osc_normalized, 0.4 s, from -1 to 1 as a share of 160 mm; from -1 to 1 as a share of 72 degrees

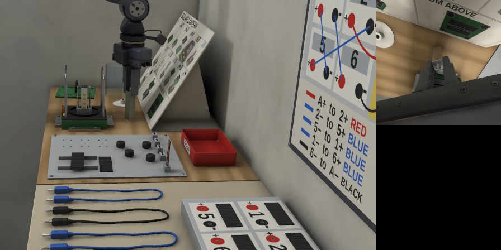R 565 61 884, 0 0 -100, 57 -82 0, 19. Base. Camera 425 -1413 1283, 19 93 -31, 98 -18 7

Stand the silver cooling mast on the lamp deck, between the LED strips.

[-0.120, -0.036, 0.290, -0.001, -0.005, -0.069, 1.00, 0.000, 0.000, 0.000]
